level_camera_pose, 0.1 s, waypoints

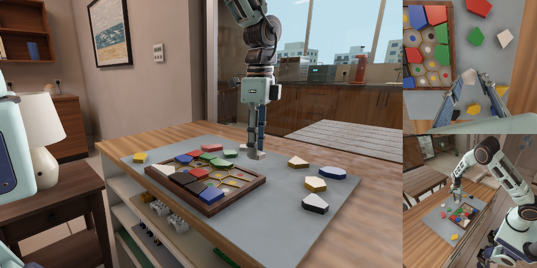R 145 196 532, 1 100 1, 53 -1 85, 43. Base. Camera 271, -1 29 96, 100 2 0
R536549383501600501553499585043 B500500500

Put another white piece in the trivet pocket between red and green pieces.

R525548381500600500511500599033 B501500500
